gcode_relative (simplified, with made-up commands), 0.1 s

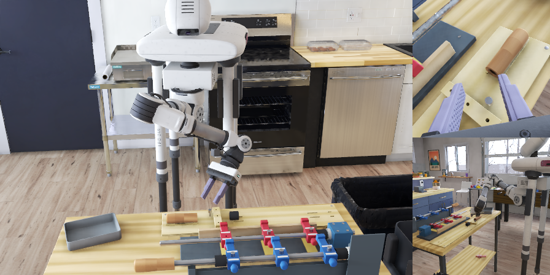R 612 136 904, 66 -41 -63, -53 -85 0, 44. Base. Camera 1898 308 1670, -91 -13 -39, -13 99 -2

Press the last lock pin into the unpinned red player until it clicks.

G91 G1 X-1.1 Y-0.5 Z0.3
